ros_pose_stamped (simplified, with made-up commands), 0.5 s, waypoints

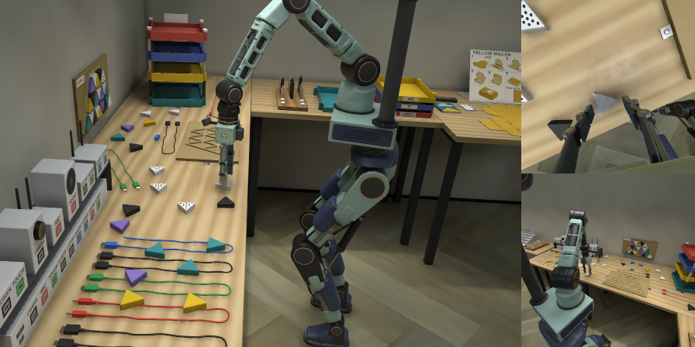R 415 303 51, -1 0 -100, 2 -100 0, 64. Base. Camera 19 1796 788, 17 -89 -43, -97 -21 7
pose: {position: {x: 0.4146, y: 0.3027, z: 0.0505}, orientation: {x: 1.000, y: 0.008, z: -0.004, w: 0.000}}
gripper: {position: 0.0637}
base: {forward: 0.0000, left: 0.0000, turn_left: 0.000}

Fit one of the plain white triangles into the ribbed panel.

pose: {position: {x: 0.4168, y: 0.3049, z: 0.0290}, orientation: {x: 1.000, y: 0.003, z: -0.001, w: 0.002}}
